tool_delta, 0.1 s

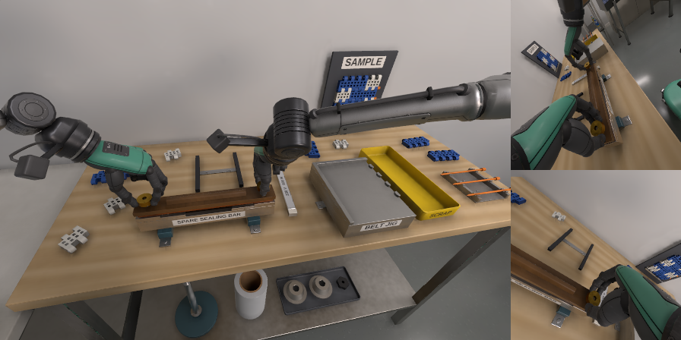R 27 350 381, 1 100 -1, -12 1 99, 21, tips 18 30 124, 24 65 125, 6 66 125, -10 40 61, -21 41 55. L -219 351 333, -1 100 0, -93 0 -37, 21, tips 15 -30 124, 24 -65 126, 7 -67 126, -10 -40 60, -21 -40 54. Base. Head -12 31. Camera 1300, 2 63 78, 100 -3 0

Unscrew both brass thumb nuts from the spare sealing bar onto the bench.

R499500499500500455485t497516495i499492498m500491497r500500498l501500499 L498501499500499454485t501485496i498510497m499511496r500499498l500499499 B500500500
